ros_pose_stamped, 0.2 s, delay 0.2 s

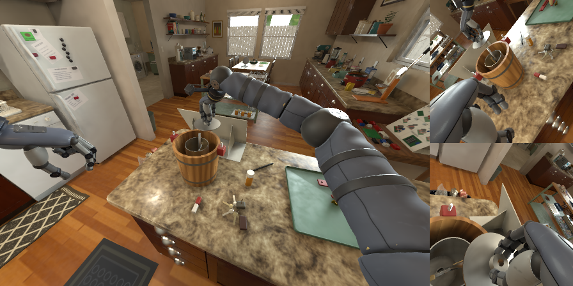R 703 -43 1203, -1 1 -100, 95 31 0, 22, tips 14 28 124, 21 64 125, 4 66 126, -12 59 122, -27 61 110. L 419 300 1244, 0 0 -100, -62 78 0, 30, tips 15 -24 124, 24 -69 125, 6 -69 125, -10 -40 66, -21 -39 59. Base. Camera 137 -11 1512, 79 -10 -61, -12 -99 0
right_pose: {position: {x: 0.7031, y: -0.0434, z: 1.2028}, orientation: {x: -0.589, y: -0.808, z: -0.001, w: 0.004}}
right_gripper: {position: 0.0223}
right_thumb: {thumb_x: 0.0143, thumb_y: 0.0279, thumb_z: 0.1240}
right_index: {index_x: 0.0209, index_y: 0.0644, index_z: 0.1252}
right_middle: {middle_x: 0.0039, middle_y: 0.0660, middle_z: 0.1255}
right_ring: {ring_x: -0.0123, ring_y: 0.0590, ring_z: 0.1215}
right_little: {little_x: -0.0272, little_y: 0.0612, little_z: 0.1096}
left_pose: {position: {x: 0.4193, y: 0.2996, z: 1.2437}, orientation: {x: -0.328, y: 0.945, z: 0.000, w: 0.001}}
left_gripper: {position: 0.0295}
left_thumb: {thumb_x: 0.0150, thumb_y: -0.0244, thumb_z: 0.1243}
left_index: {index_x: 0.0237, index_y: -0.0690, index_z: 0.1252}
left_middle: {middle_x: 0.0063, middle_y: -0.0689, middle_z: 0.1251}
left_ring: {ring_x: -0.0096, ring_y: -0.0397, ring_z: 0.0664}
left_little: {little_x: -0.0215, little_y: -0.0391, little_z: 0.0593}
base: {forward: 0.0000, left: 0.0000, turn_left: 0.000}

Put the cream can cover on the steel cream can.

right_pose: {position: {x: 0.6767, y: -0.0111, z: 1.1980}, orientation: {x: -0.591, y: -0.806, z: -0.002, w: 0.000}}
right_gripper: {position: 0.0072}
right_thumb: {thumb_x: 0.0163, thumb_y: 0.0485, thumb_z: 0.1175}
right_index: {index_x: 0.0204, index_y: 0.0533, index_z: 0.1219}
right_middle: {middle_x: 0.0042, middle_y: 0.0574, middle_z: 0.1224}
right_ring: {ring_x: -0.0124, ring_y: 0.0593, ring_z: 0.1216}
right_little: {little_x: -0.0270, little_y: 0.0621, little_z: 0.1096}
left_pose: {position: {x: 0.4189, y: 0.3001, z: 1.2441}, orientation: {x: -0.328, y: 0.945, z: -0.001, w: 0.001}}
left_gripper: {position: 0.0291}
left_thumb: {thumb_x: 0.0153, thumb_y: -0.0251, thumb_z: 0.1243}
left_middle: {middle_x: 0.0055, middle_y: -0.0684, middle_z: 0.1243}
left_ring: {ring_x: -0.0097, ring_y: -0.0402, ring_z: 0.0669}
left_little: {little_x: -0.0214, little_y: -0.0392, little_z: 0.0593}
base: {forward: 0.0002, left: 0.0000, turn_left: 0.000}
